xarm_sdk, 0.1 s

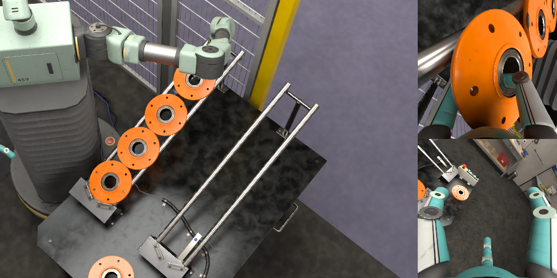R 472 -126 554, 70 53 -49, 67 -71 19, 142, tips 0 -82 147, 71 41 147, -71 41 147. L 44 566 236, 29 -34 -89, 57 -69 45, 3, tips 0 1 134, 10 -9 148, -10 -9 148. Base. Camera 1170 241 2052, -43 16 -89, 17 98 9
right.set_servo_cartesian([472.4, -125.9, 554.0, 158.5, -58.2, 62.0])
right.set_gripper_position(850)
right.move_thumb(0.0, -81.9, 146.7)
right.move_index(70.8, 40.8, 146.7)
right.move_middle(-70.8, 40.8, 146.7)
left.set_servo_cartesian([44.2, 566.0, 236.5, 153.3, -0.2, 39.7])
left.set_gripper_position(15)
left.move_thumb(0.0, 1.4, 134.3)
left.move_index(9.5, -9.2, 148.1)
left.move_middle(-9.8, -8.8, 148.0)
base.move(0.0, 0.0, 0.0)

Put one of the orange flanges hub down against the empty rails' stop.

right.set_servo_cartesian([472.6, -126.8, 553.7, 158.5, -58.2, 61.9])
right.move_thumb(0.0, -81.8, 146.7)
right.move_index(70.7, 40.7, 146.8)
right.move_middle(-70.7, 40.7, 146.8)
left.set_servo_cartesian([45.4, 564.8, 243.2, 153.9, -0.2, 39.6])
left.set_gripper_position(13)
left.move_thumb(0.0, -12.9, 122.8)
left.move_index(6.0, -3.5, 147.6)
left.move_middle(-4.2, -4.1, 147.5)
base.move(0.2, -0.2, 0.0)
